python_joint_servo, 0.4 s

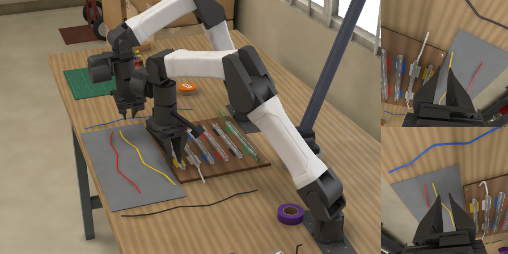R joints 8 22 93 68 90 -84, 411 -295 56, -5 -1 -100, -100 -3 5, 20. L joints 52 45 57 78 91 -22, 334 -14 54, 1 1 -100, 96 27 1, 20. Camera 591 1335 862, -19 -87 -46, -97 23 -2
right.servo_j([0.143, 0.377, 1.625, 1.187, 1.576, -1.460])
right.gripper.move(0.020)
left.servo_j([0.900, 0.779, 1.000, 1.365, 1.584, -0.393])
left.gripper.move(0.020)

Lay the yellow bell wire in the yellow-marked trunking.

right.servo_j([0.144, 0.448, 1.599, 1.102, 1.576, -1.493])
left.servo_j([0.859, 0.834, 0.980, 1.332, 1.576, -0.419])
